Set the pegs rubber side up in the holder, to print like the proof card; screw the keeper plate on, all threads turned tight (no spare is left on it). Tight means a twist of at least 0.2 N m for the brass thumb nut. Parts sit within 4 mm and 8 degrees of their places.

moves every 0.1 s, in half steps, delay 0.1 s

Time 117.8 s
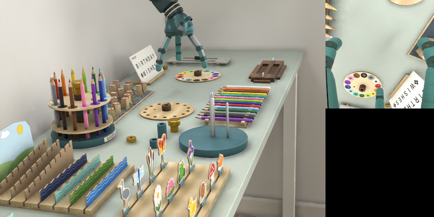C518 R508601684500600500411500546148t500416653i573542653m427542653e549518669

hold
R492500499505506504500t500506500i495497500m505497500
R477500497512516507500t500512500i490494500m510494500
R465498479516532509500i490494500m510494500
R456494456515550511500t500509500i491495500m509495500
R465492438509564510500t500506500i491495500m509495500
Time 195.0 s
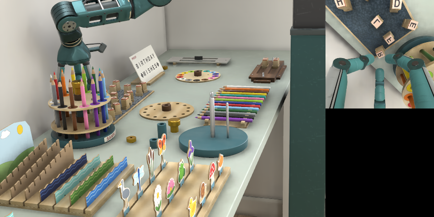C518 R432607625500600500503500400025t500479652i518510652m482510652e493536633

R502534501e502544501
R500520500e502538501
hold
hold
hold
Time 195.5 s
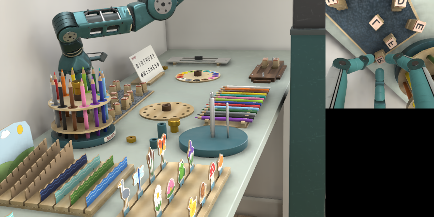C518 R432612625500600500503500400025t500479652i518510652m482510652e493546634

hold
hold
R502512501t500498500i501501500m499501500
R503520499
R501522498
R501514498
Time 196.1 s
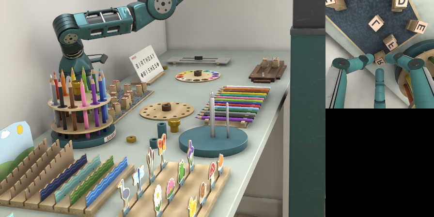C518 R433614625500600500503500400026t500478652i518511652m482511652e493545634

R500508500
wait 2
R500500500
hold
Rt500502500i498499500m501499500
Rt500504500i496498500m503498500
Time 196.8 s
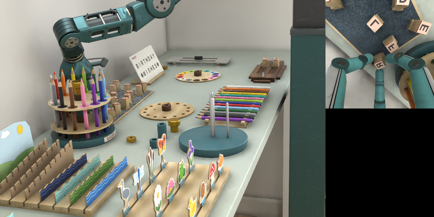C518 R433616625500600500503500400028t500477652i519511652m481511652e492544633

hold
Rt500504500i496498500m503498500
Rt500504500i496498500m503498500
Rt500502500i496498500m501499500
Rt500499500i496497500m499500500
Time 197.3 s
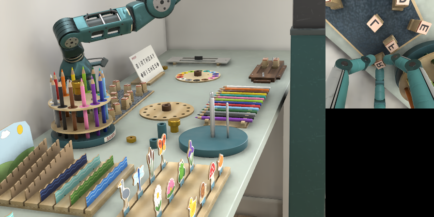C518 R433616625500600500503500400019t500482653i514508653m484509652e492544633

Rt500503499i497498498m503498498
Rt500506497i494496496m508495496
Rt500510496i490495494m512493494
hold
hold
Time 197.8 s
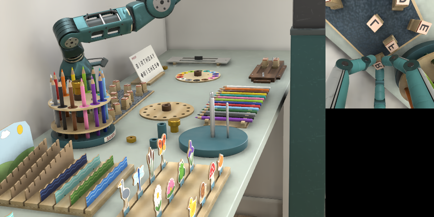C518 R433616625500600500503500400015t500483652i511506651m484509652e492544633

Ri493496496
hold
hold
R501498498
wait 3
R499496502
R499486502e497484501
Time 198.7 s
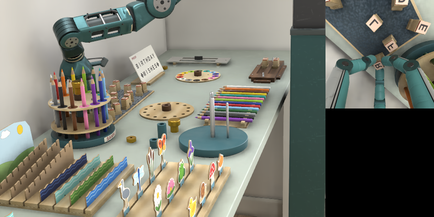C518 R433616625500600500503500400015t500483652i511506651m485509652e492544633

R500470500e497466501
R500454500e500456500
R502444501e504460502
R502446501e502458501
R500452500e500456500
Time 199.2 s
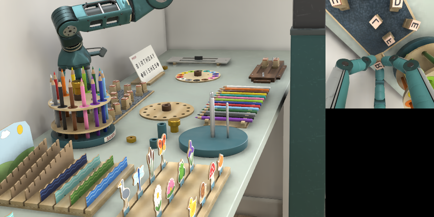C518 R433607625500600500503500400015t500483652i511506651m485509652e493537633

R500456500e500456500
R500456500e500456500
R500456500e500454500
R500456500e498454499
R500464500e498452499
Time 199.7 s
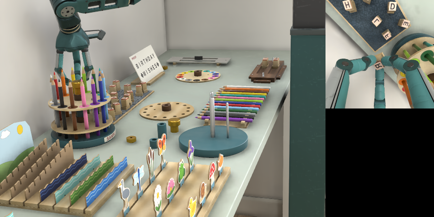C518 R433595625500600500503500400015t500483652i511506651m485509652e493525633

R502480501e496460498
Rt500508496i494497497e498480499
hold
hold
hold
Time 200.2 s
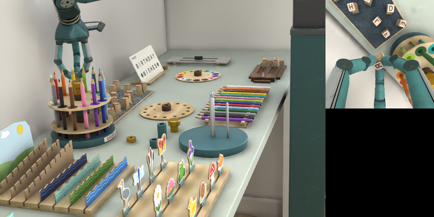C518 R433590625500600500503500400015t500484652i511506651m485509652e492518633

R500498500
R508496506500498500500
R525494519500496500500
R545494532500496500500
R562490543498494499500
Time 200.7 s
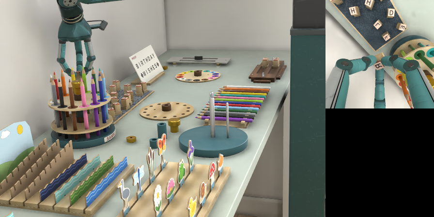C518 R435590626500600500505500400015t500484652i511506651m485509652e496523635

R559490555497502503500
R525498569491528516500
R494508578485556531500
R492514572480570544500
R520516562477572551500
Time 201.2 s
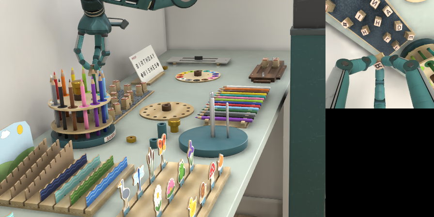C518 R444589641488599495488493401015t500484652i511506651m485509652e510540647

R566514560477566551500
R604508558475562544500
R620504556470560535500
R620504556466562525500
R615506557463568517500
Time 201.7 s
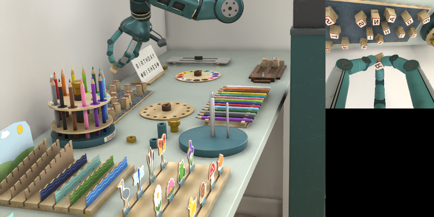C518 R463592659444582494441455433015t500484652i511506651m485509652e543555659

R609508556460574512500
R601510555462580508500
R587510556464586504500i494498497m512494494
R557510561466588503500
R532510568471588503500
